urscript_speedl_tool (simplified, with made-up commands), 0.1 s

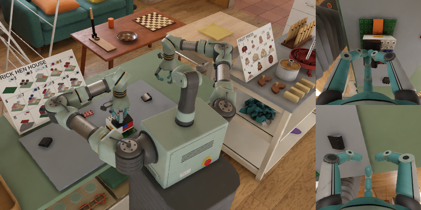R 105 1015 1398, 0 100 0, 100 0 2, 32, tips 0 -24 133, 21 13 132, -21 12 133. L -127 1004 1053, -3 100 -2, -96 -2 29, 0, tips 0 5 144, 7 -5 144, -6 -5 144. Base. Camera 1965, 4 65 76, 100 -6 0

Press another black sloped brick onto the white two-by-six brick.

right: speedl(in_tool([0.000, 0.000, 0.000, 0.00, 0.00, 0.00]), a=5)
right: rq_move(197)
right: set_thumb([0.000, 0.000, 0.000])
right: set_index([0.000, 0.000, 0.000])
right: set_middle([0.000, 0.000, 0.000])
left: speedl(in_tool([-0.006, -0.002, 0.057, 0.00, 0.00, 0.00]), a=5)
left: rq_move(255)
left: set_thumb([0.000, 0.000, 0.000])
left: set_index([0.000, 0.000, 0.000])
left: set_middle([0.000, 0.000, 0.000])
set_base([0.000, 0.000, 0.00])
